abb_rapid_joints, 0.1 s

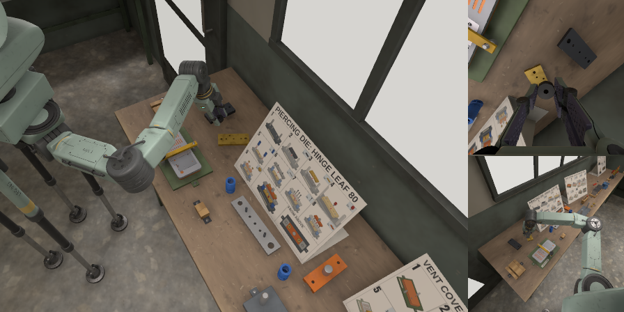R joints 23 106 -81 107 -87 83 -87, 676 297 940, 26 17 -95, 8 98 20, 30. Torso joints 618. Base. Camera 906 -502 1892, -12 56 -82, 97 24 3
MoveAbsJ [22.6,106.2,-81.2,107.4,-86.6,82.6,-86.8], vmax, fine, tool0;
g_MoveTo 30.1;
Set_torso [618.1];
Set_base [0.0,0.0,0.0];

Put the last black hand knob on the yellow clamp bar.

MoveAbsJ [25.5,106.2,-78.6,109.8,-81.8,86.9,-114.8], vmax, fine, tool0;
g_MoveTo 21.2;
Set_base [-0.1,0.0,0.0];
